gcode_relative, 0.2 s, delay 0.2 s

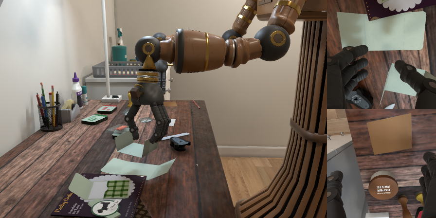R 578 -237 77, 0 0 -100, 0 100 0, 126, tips 0 -75 145, 23 74 147, 0 74 147, -23 74 147. L 561 458 83, 3 21 -98, 95 -32 -4, 43, tips 0 31 145, 23 -30 147, 0 -30 147, -23 -30 147. Camera 456 1236 372, 7 -96 -26, -100 -7 -1

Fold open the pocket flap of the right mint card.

T1 G91 G1 X3.2 Y6.0 Z0.1 A0.0 B0.0 C0.5 S126.1
T2 G91 G1 X12.6 Y-28.9 Z2.8 A0.1 B-0.1 C-2.2 S43.5
